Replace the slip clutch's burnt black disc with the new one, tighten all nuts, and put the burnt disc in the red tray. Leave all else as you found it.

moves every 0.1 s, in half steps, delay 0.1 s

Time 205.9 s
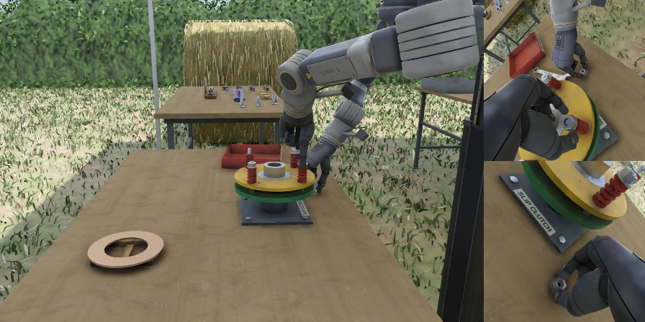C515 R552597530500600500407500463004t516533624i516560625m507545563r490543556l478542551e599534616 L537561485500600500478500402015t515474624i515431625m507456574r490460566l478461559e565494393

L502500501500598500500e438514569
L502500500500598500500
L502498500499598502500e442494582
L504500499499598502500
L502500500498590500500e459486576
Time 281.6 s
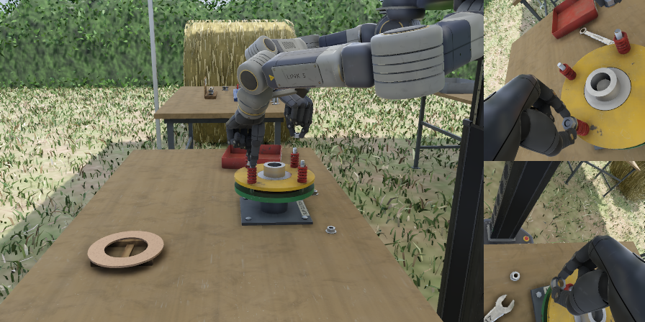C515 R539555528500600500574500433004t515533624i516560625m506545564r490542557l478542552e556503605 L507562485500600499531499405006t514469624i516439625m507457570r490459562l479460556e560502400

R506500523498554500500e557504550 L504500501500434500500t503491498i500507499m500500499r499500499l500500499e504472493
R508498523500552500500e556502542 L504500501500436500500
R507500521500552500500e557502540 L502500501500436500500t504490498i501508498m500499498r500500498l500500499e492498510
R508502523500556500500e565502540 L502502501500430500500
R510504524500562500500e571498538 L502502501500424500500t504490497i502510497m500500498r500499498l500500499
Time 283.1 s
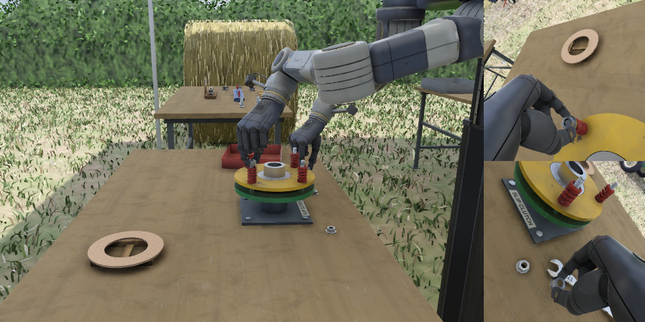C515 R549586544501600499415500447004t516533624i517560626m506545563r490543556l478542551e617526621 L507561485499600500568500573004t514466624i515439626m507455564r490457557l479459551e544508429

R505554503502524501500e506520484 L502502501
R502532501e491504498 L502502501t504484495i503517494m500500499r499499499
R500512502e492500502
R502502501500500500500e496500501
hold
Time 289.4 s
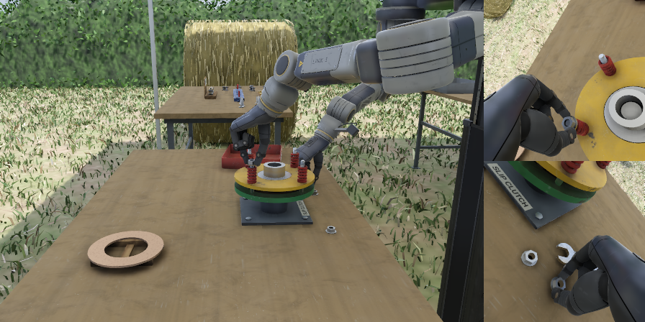C515 R550597545500600500407500463004t515533624i516559625m506545563r490543556l478542551e622533616 L507561485500600500587500450005t514468624i515439625m507456566r490458559l478459553e560501399

L502500501500400500500t504484495i503518494m500499498l500499499e452532571
L502500501498398499500
L502500501498396499500e450528599
L502502501498402500500
L505502503498440500500t501484495m500500499r500500498l500500499e476512561
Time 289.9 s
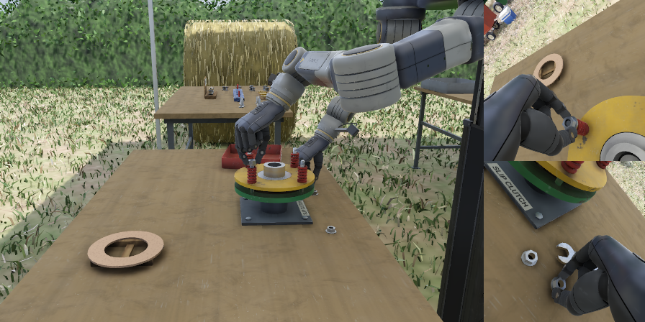C515 R550597545500600500407500463004t515533624i516559625m506545563r490543556l478542551e622533616 L507561485500600501592499540005t516467624i516440626m507455564r490457557l478458552e549509418

L504500501498478499500
hold
hold
L502498501
L502490501
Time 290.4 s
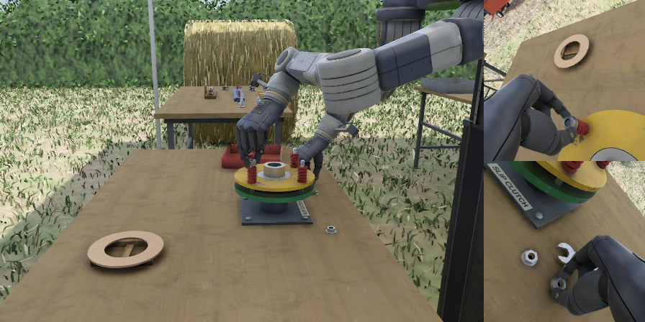C515 R550597545500600500407500463004t515533624i516559625m506545563r490543556l478542551e622533616 L507561485500600500577500564005t515467624i515440626m507455563r490457556l478458551e546511426

L504474499500502500500
L509460494500506500500
Rt503518494 L527468467500526500500
L549486439500550500500e552486393
L565498418500562500500e584482362
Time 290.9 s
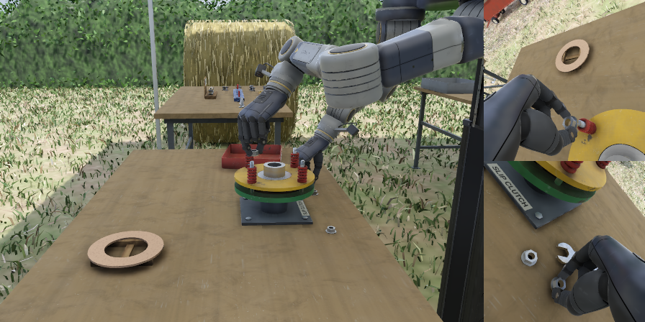C515 R550597545500600499407500463004t515533624i516559625m506545563r490543556l478542551e622533617 L509555482500600500583500556005t516467624i515440626m507455563r490457556l478458551e548508420

L574506414500566500500e614486359
L579526427500564500500e633494377
L579548446500556500500e635498403
L577572469500544500500e613510440
L573588488500532500500
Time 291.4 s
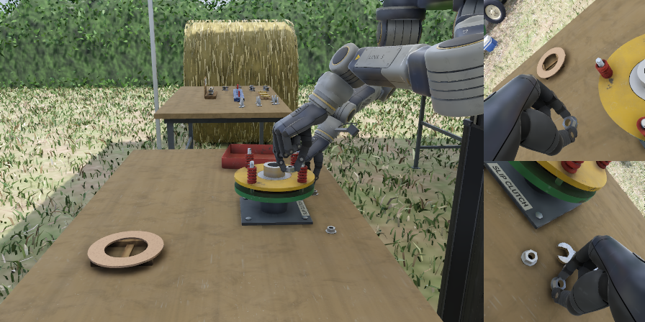C515 R550597545500600500407500463004t515533624i516559625m506545563r490543556l478542551e622533616 L529560462500600500600500501005t516467624i515440626m507455563r490457556l478458551e578505386

L569594496500526500500
L567596498501524498500
L563592497501522498500e554522493
L552584495500520500500e543520498
L534566498500512500500e532524503
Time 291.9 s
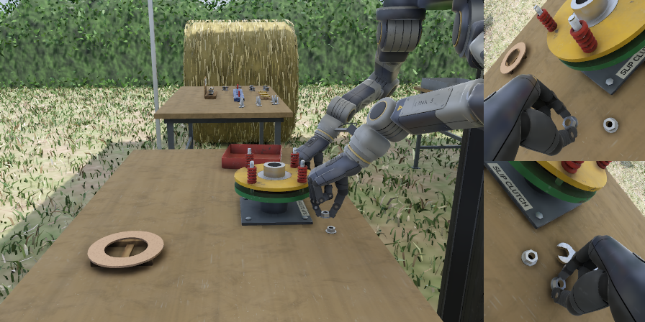C515 R550597545500600500407500463004t515533624i516559625m506545563r490543556l478542551e622533616 L548586460500600500597500474005t516467624i515440626m507455563r490457556l478458551e599513381

L515546501500504500500t500485495i503518493e514522505
L504522501e503512503
L502506500e500502500
hold
hold
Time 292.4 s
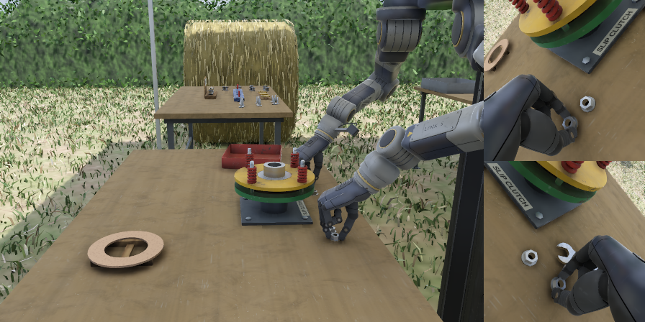C515 R550597545500600500407500463004t515533624i516559625m506545563r490543556l478542551e622533616 L552597460500600500595500469005t515467624i516440625m507455563r490457556l478458551e603518382

Rt502509497i501492497 Lt500492498i501509497
Rt500499500i500499500e491496504 Lt501500500i500501500
R500500500t500499500i500501500 Lt500501500i500498500
Rt500498500i500503500 Lt500502500i500497500
Rt500497500i500504500 Lt500503500i500496500
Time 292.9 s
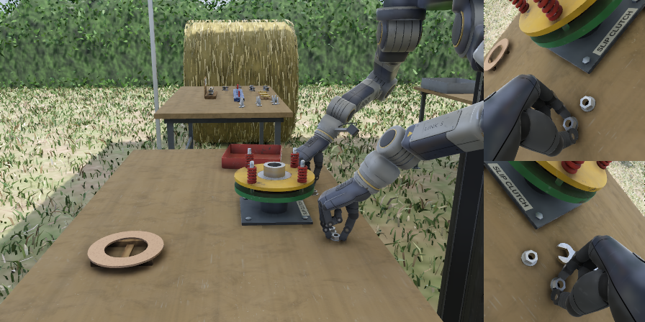C515 R550597545500600500407500463007t515531625i516561625m506545563r490543556l478542551e620532617 L552597460500600500595500469008t516470625i516439626m507455563r490457556l478458551e603518382

Rt500493500i499508500m500500502r500499502l500499501 Lt499507500i499491500m500500502r500501502l500501501
Rt500488500i499513500m500500504r500497503l501497503 Lt499512500i499486500m500499504r500503503l501503503
Rt500488500i499513500m500500505r500498506l501498506 Lt499511499i499487499m500501504r500502506l500501504
R502500501t500491499i500510499m500497506r500499504l501499503 Lt500508499i500491499m500502508r500501504l501501503
Rt500498500i500506500m500499507l500500502 Lt501500500i500499500m500502507l500499504
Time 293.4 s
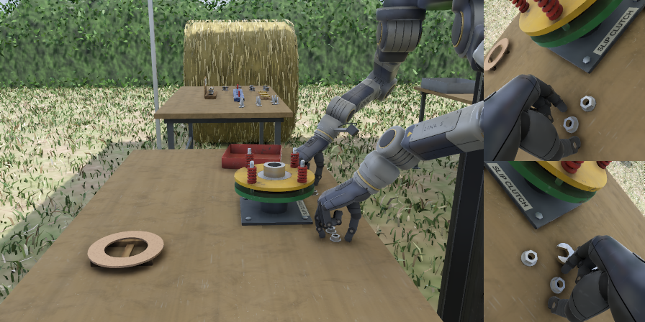C515 R549597545500600500407500463026t515518625i515575625m506545568r490540560l478540555e620532617 L552597460500600500595500469027t515482624i515424625m507455567r490460560l478460554e603518382

Rt500503500i500502500r500500502l500500502 Lt500497501i500503501r500500502l501501504
Ri500497500m500501503 Li500504501m500500502r500500502l501501504
R502484500t500506499i500495500r500500504l501500503e484486512 L502484500t500497500i500501500r500500504
R502458500t501512498i501489499m500500498r500500501l501500500e462462528 L502458500t501490499i501508499m500500499r500500502l500499500
R500432500t501518496i502484497m500500497r500500497l501501498e456450531 L500430502t500499500i500501500m500500501r500500502l500499500
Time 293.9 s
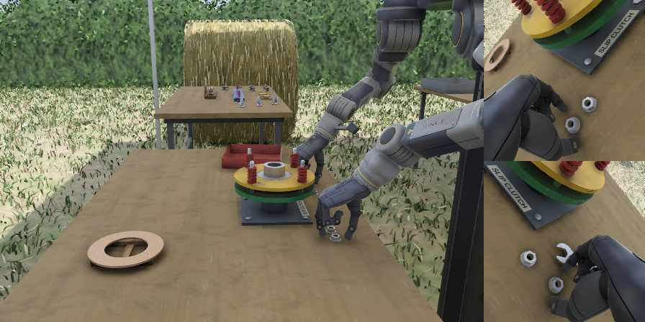C515 R550594545500600500407500463022t515522624i515574625m506544574r490540564l479539558e619531618 L552594460500600500595500469023t515479624i515426625m507457574r490460565l479461559e603517381

R500410500t500497501i500501501m500500501r500500502l500500501e467454526 L500410500
R502398500t499490502r500500502e472458521 L502398500
R502396500l500500502e472458519 L504394499
R502396500r500500501l500500501e467456516 L502396501
R502396500e463452515 L502398500
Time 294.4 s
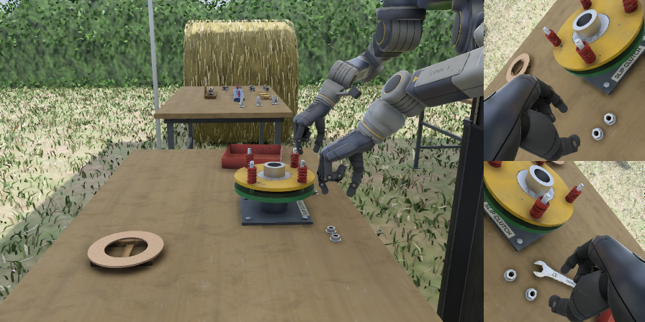C515 R549568545500600500407500463022t515521624i515573626m506544574r490540565l479540559e610518625 L552568459500600500595500469022t515479625i515427625m507457574r490460566l479460559e599499378

R502408500e464454513 L502408501
R504426499e469460508 L502426501
R504452499 L502452501
R502480500
L502496500
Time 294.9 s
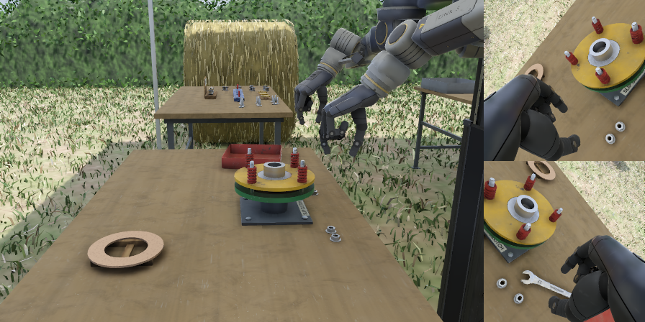C515 R550549545500600500407500463023t515521624i515573626m506544574r490540566l478540559e602507628 L552548460500600500595500469022t515479625i515427625m507457574r490460566l479460559e599475379

L502500500
hold
hold
hold
Le503520495
Le510544489
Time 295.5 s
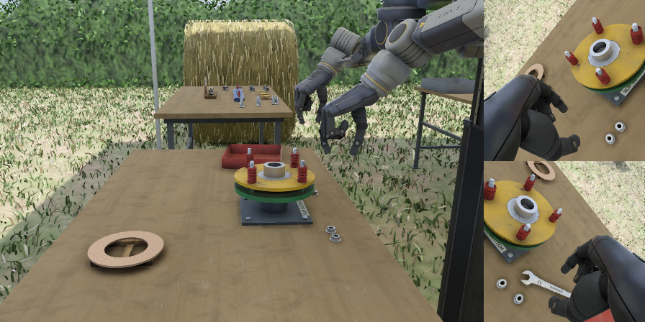C515 R550549545500600500407500463023t515521624i515573626m506544574r490540566l478540559e602507628 L552548460500600500595500469022t515479625i515427625m507457574r490460566l479460559e599475379

Le512550489
hold
hold
hold
hold
B507500500
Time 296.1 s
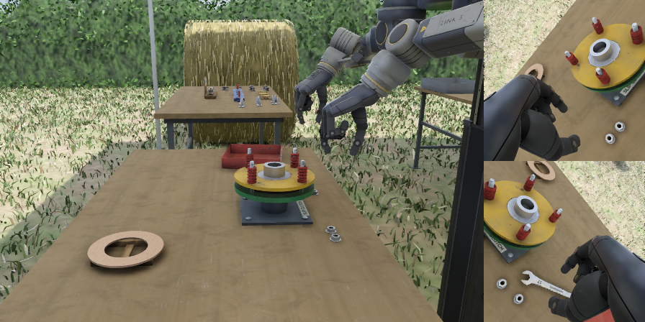C515 R550549545500600500407500463023t515521624i515573626m506544574r490540566l478540559e602507628 L552548460500600500595500469022t515479625i515427625m507457574r490460566l479460559e601483377

B520499501
B530499501
B530499501
B520500501
hold
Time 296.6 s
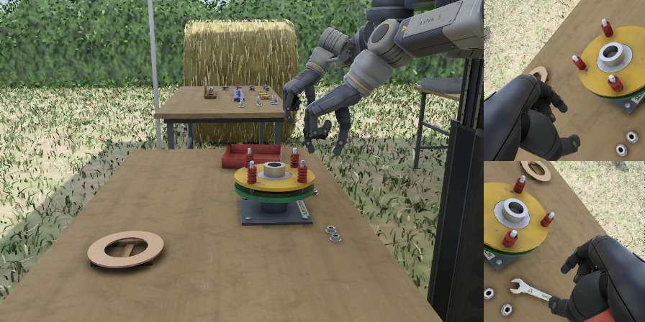C515 R538549545500600500407500463023t515521624i515573626m506544574r490540566l478540559e590507628 L541548460500600500595500469022t515479625i515427625m507457574r490460566l479460559e591483377

hold
hold
hold
hold
hold
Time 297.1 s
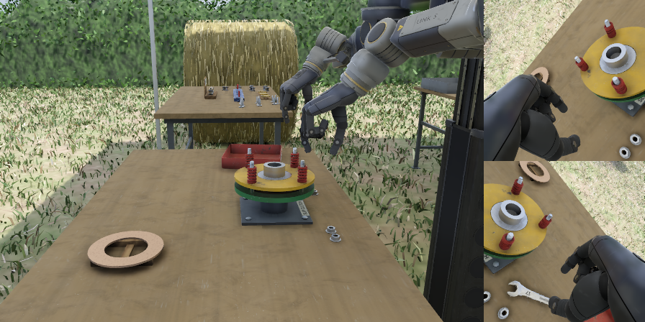C515 R539548544499600500407499462023t515521624i515573626m506544574r490540566l478540559e589507628 L542548459499600500595501469022t515479625i515427625m507457574r490460566l479460559e590483377

hold
hold
hold
hold
R481502482500498500500 L498504525500516500500
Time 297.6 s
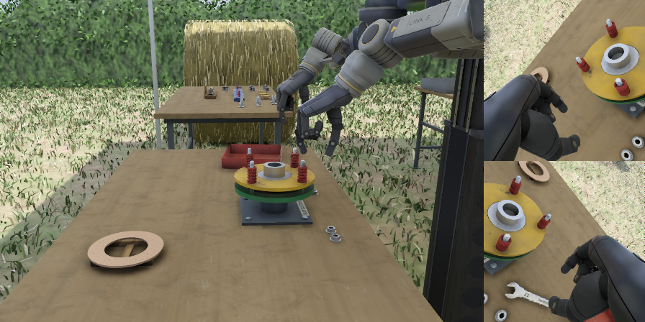C515 R537549544500600500407500462023t515521624i515573626m506544574r490540566l478540559e589507628 L540548459500600500595500469022t515479625i515427625m507457574r490460566l479460559e589483377

R459506460500494500500 L492510553500536500500
R440510440500492500500 L488516571500548500500
R430512431500492500500 L490518579500552500500e409500532
R428510425500490500500 L495524580500552500500
R430510424500490502500e403500439 L497534573500550500500
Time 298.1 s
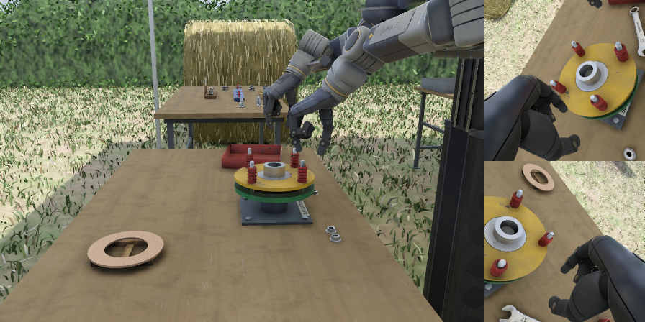C515 R525551533501600500409501457023t515521624i515573626m506544574r490540566l478540559e566510620 L538552474500600500580500440022t515479625i515427625m507457574r490460566l479460559e573484382

R435518429499492502500 L500544549500534502500
R442528438499492502500 L500552527500518502500
R459540457 L503550512502508500500
R478552477 L502542501
R492552494499498502500e506526492 L502524500
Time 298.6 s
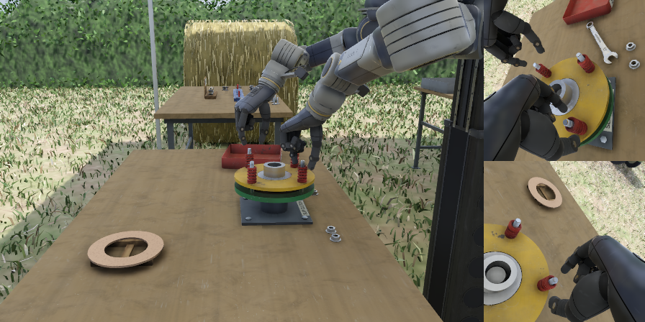C515 R508558515501600500413501451023t515521624i515573626m506544574r490540566l478540559e547513605 L537564486500600500560500420022t515479625i515427625m507457574r490460566l479460559e559492389

R502544500e510520500
R503524503e506510499
hold
hold
hold
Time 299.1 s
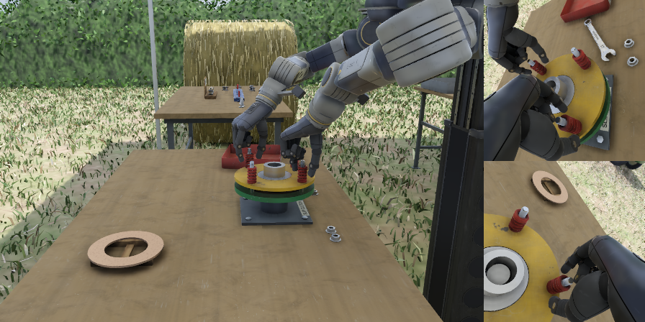C515 R506567514500600500413500450023t515521624i515573626m506544574r490540566l478540559e548517604 L537567486500600500560500420022t515479625i515427625m507457574r490460566l479460559e559495389

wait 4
R502498500t500506500i499494500 Lt500495500i500505500
hold
Rt500506500i500493500 Lt500495500i500506500
Rt500505500i500493500 Lt500495500i500506500
Rt500504500i501493500 Lt500495500i500506500
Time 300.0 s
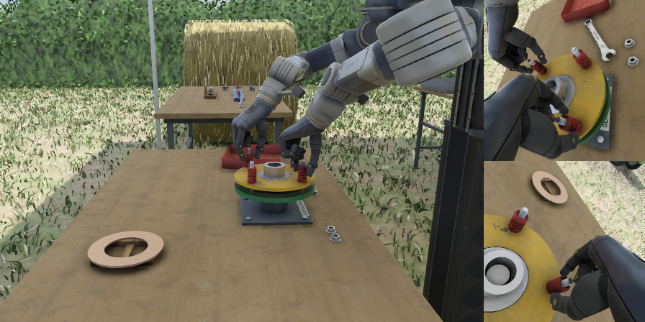C515 R506567514500600500413500450014t515526624i515567626m506544574r490540566l478540559e548517605 L537567486500600500560500420015t515474625i515432626m507457574r490460566l479460559e559495389

Rt500504500i501493500 Lt500495500i501506500
Rt500503499i501495498 Lt500499499i500502499
Rt501508498i501491497m500500498r500500498l501500498 Lt500493498i501508498m500500499r500500499
Rt501513496i502486495m500500497r500500497 Lt501487496i502513496m500500497r500500497l500500497
Rt501514496i502485495m500500497l501500497 Lt502484495i503516495
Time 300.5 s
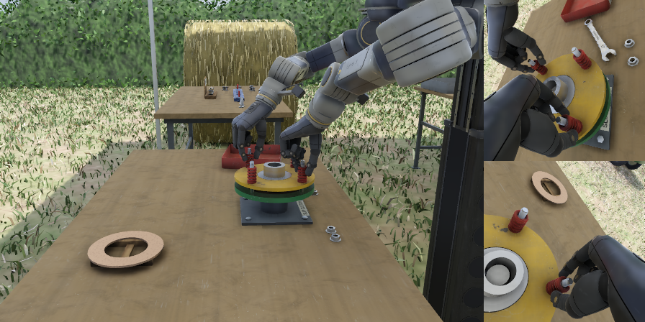C515 R506567514500600500413500450010t515529624i515562626m506544574r490540565l479540559e548517605 L537567486500600500560500420009t515471624i515437625m507457574r490460566l479460559e559495389

R502482501t501515496i502485495m500500497r500500497 L504482499m500500497r500500497l501500497
R502452501m500500497r500500497l500500498e497492503 L502452500t501484496m500500497r500500497l501499498e496450501
R502428501m500500497r500500497l500500498e481462498 L502428501i502516495m500500497r500500497l501499498e494424501
R500416502m500500497r500500497l500500498e475442498 L502416501m500500497r500500497l500500498e505414503
R475426500502502500500 L477428499500504500500e510426506
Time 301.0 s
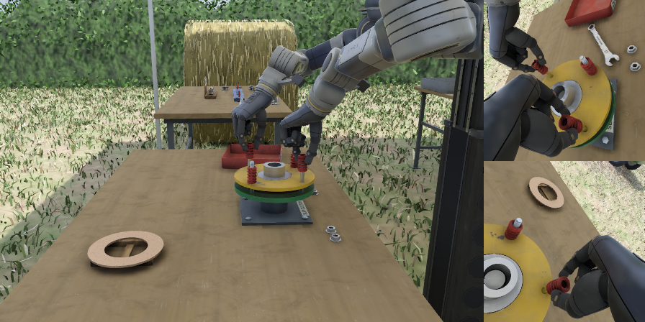C515 R506558514500600500413499450008t515530624i515562626m506544569r490540561l479540555e546513605 L537558486500600500560500420007t515470624i516437626m507457569r490460561l479460555e559486389

R431454496t501510497i502489497m500500497r500501497l500501498 L431456496500512500500m500500497r500499497l500500498e501476504
R396480495500504500500t501508498i501491498m500500497l500501498 L394480495500518500500e485516506
R379496494t501510497i501490497m500500497l500501498 L379496494500518500500m500500497l500499498e469532516
R377502493498504500500t502512497i502488496m500501498r499501499 L377502495500520500500r499499499e459546524
R377502495498506500500t501513496i502487495m500501498l500501499 L380502496500520500500e456552529
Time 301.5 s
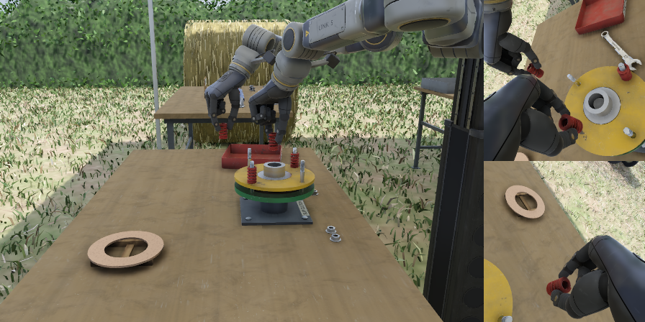C515 R486547513500600500412501452008t515530624i515561626m506544564r491541557l479541552e538504599 L516547485500600500551500414007t515470624i516437626m507457565r491459557l479459552e557480391

R384510497500506502500t501515496i502485495r499501499 L386512495500520502500t502484495m500499499r499499499l500499499e452554539
R392526497t501516495r500502499 L392528495500518502500e452554547
R415554498499504502500t502516495 L417554496500514502500
R451586500i503485495 L452584495499508502500
R482606500e504548472 L481602496e491562523
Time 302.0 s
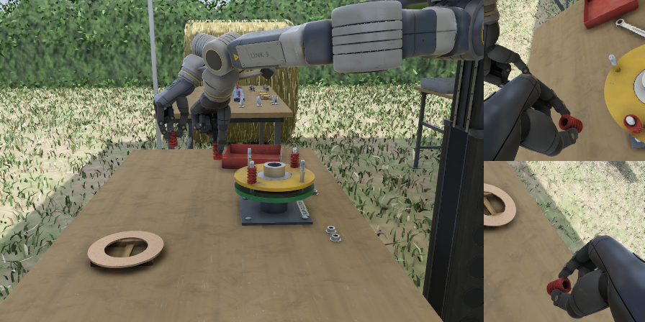C515 R455554512501600500410501456008t515530624i515561626m507545562r490543556l478542551e530506583 L486555484501600500535500406008t516469624i516437626m507456563r490458556l478458551e545496402

R499612502e509548479 L498608499e498560519
R504608501e511550479 L504604501500500502500e501562520
R504600501e510548475 L502598501e503560522
R504580501e508536475 L500580500e503548520
R502556500500500502500 L502556500
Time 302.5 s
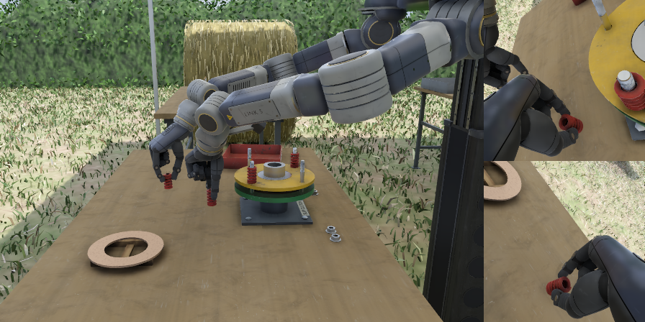C515 R452583512501600499410500456008t515531624i517561626m507545562r490543556l478542551e532519577 L483583484500600500534500406008t516469624i516437626m507456563r490458556l478458551e544512407

R502532501 L504530499
R504510501
hold
hold
hold
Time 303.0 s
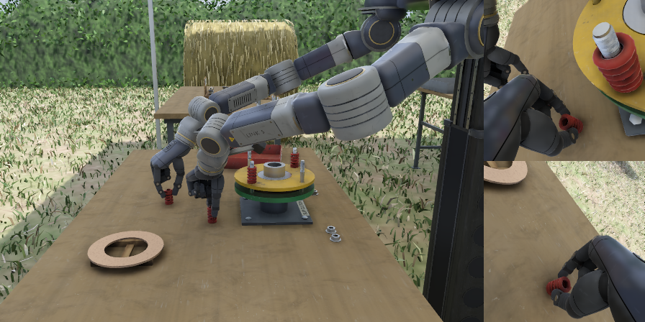C515 R452592512500600500410500456008t515531624i517561626m507545562r490543556l478542551e533522575 L483592483500600500534500406008t516469624i516437626m507456563r490458556l478458551e545517409

hold
Rt502511497i501488496 Lt500489497i501512496r500499500
Rt501504499i500496499 L502498501t500496499i500504499
Rt500499500i500501500 Lt500501500i500499500r500501500
Rt499498500i500502500 Lt500502500i500498500r500501500
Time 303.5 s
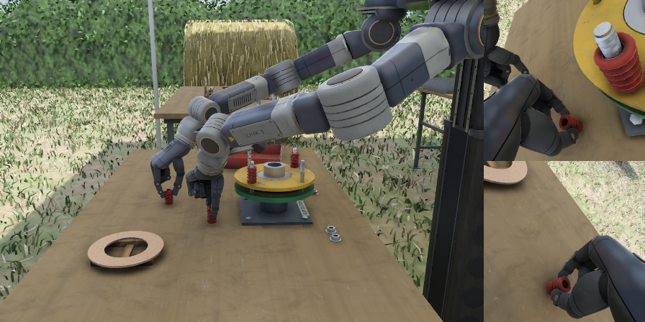C515 R452592512500600500410500456008t516530624i516562626m507545562r490543556l478542551e533522575 L483592483500600500534500406009t516470625i515437626m507456563r490458556l478458551e545517409

Rt500497500i500503500 Lt500503500i500497500
Rt500496500i500504500 Lt500504500i500496500
Rt500492500i500509500m500499505r500498504l501498502 Lt499507500i500492500m500500502r500501502l500502504
Rt500494500i499508499m500498507l501497503 Lm500501507r500501506l500501503
Rm500498507r500498507l500499504 Lm499502508r500501505l501502505
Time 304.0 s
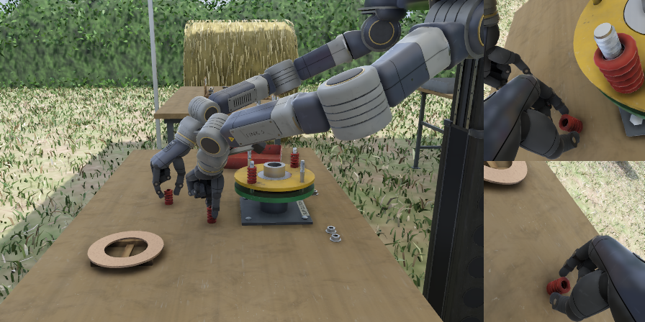C515 R452591512500600500410500456017t515524624i516568626m506545564r490542557l478541552e533522575 L483592484500600500534500406017t516476625i515431626m507456564r490459557l478459552e545517409

Ri499501500m500500506r500500504l500499504 Li500499500m499500507l501501503
Rm500500505r500500504 Lr500500502l500500503
Rl500500502 Lm500500502r500500502l500500503
Rr500500502l500500502 Lm500500502r500500502l500500502
Rr500500502 Lr500500502
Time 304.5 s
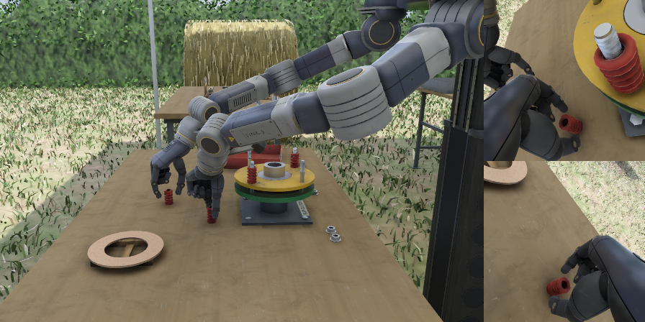C515 R452591512500600500410500456022t515521624i515573626m507543574r490541564l478539557e533522575 L483592484500600500534500406022t515479625i515427626m506457573r490460563l478460558e545517409

R502494500l501500502 L502494500r500500502l501500501
R502466501r500499501 L502470500r500500502
R504436501 L502442500
R504414501e488462517 L502422501e492454485
R504404501e485454516 L502412501e490446486
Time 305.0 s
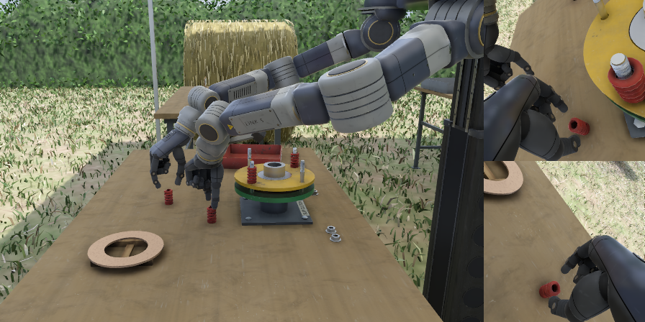C515 R452582512500600500410500456022t515521624i515573626m507543574r490540566l479539560e533520577 L483583483500600500534500406022t515479625i515427626m506457574r490460566l479460559e545514408

R504400501e487454514 L504408501e493448487
R511404502500498500500e491458514 L506408501500496500500e499448486
R541416500500492500500e503468530 L523412501500482500500e506438476
R573432503500486500500e513478546 L542424502500466500500e517424469
R594462506500484500500e523494552 L552452504500454500500
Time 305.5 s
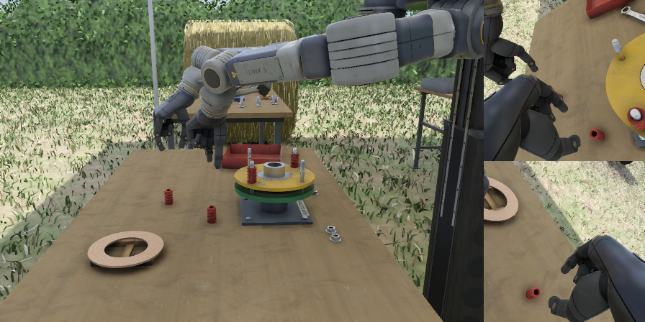C515 R458557512499600500412499453022t515521624i515573626m507543574r490540566l479539560e531508585 L486559483500600500543500410022t515479625i515427626m506457574r490460566l479460559e545498402

R600486506500482498500e529506551 L557478505500450500500e517432484
R602498506500482498500e532512546 L559494504500450498500e514472488
R604502504501480498500e533512543 L559502504501448498500e511520487
R606502503501480498500e535512541 L554510503502448500500e504542493
R616500503500478498500e539512542 L546532501500456500500
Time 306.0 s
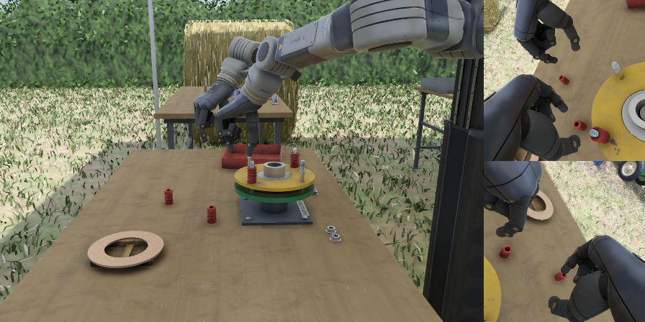C515 R486554514499600500421500438022t515521624i515573626m507543574r490540566l479539560e540509599 L502555484500600500579500439022t515479625i515427626m506457574r490460566l479460559e550486396

R625500505500476500500e541510541 L533548502500468500500
R627500506500476500500e542510539 L519552504500484500500
R627500504500478498500e539508534 L507546502
R624502503500478498500e538508530 L502526500
R616510503501478498500e535512524
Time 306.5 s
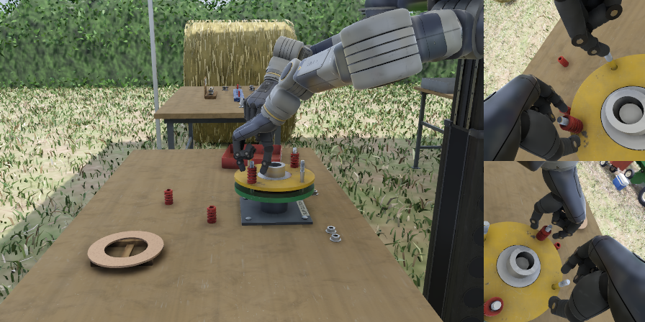C515 R519554515499600500436499423022t515521624i515573626m507543574r490540566l479539560e552512611 L507567485500600500590500456022t515479625i515427626m506457574r490460566l479460559e549498397

R587532503501482498500e535522516
R554552501500490498500e533530510
R527558500500496498500
R510550500
R502528500500498500500
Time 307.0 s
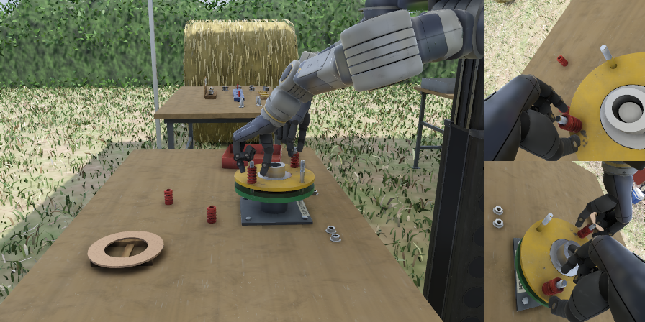C515 R536565515500600500445500416022t515521624i515573626m507543574r490540566l479539560e561518615 L507567485500600500590500455022t515479625i515427626m506457574r490460566l479460559e549499397

hold
hold
Ri500498500 Lt500498500i500502500
Rt500504500i500494500 Lt500494500i500506500
Li500506500
Rt500504500i500494500 Lt500495500i500507500
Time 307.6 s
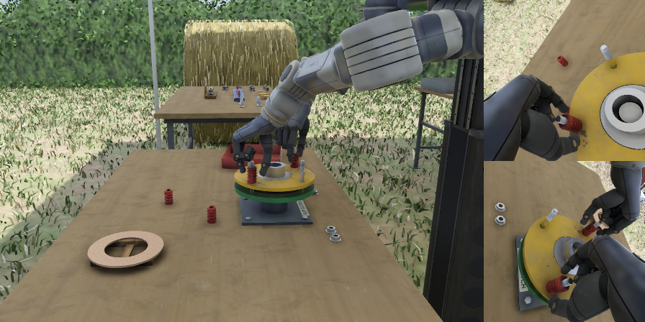C515 R536567515500600500446500416020t515521624i515571626m507543574r490540566l479539560e563520615 L507567485500600500590500455019t515477625i515429626m506457574r490460566l479460559e549499397

Rt500504500i500494500 Lt500495500i500507500
Ri500494500 Lt500495500i500507500
Rt500504500i501494499 Lt500495500
Rt500504500i500498499 Lt500499500i500504499
Rt500504500 Lt500493498i501510497m500500499r500500499
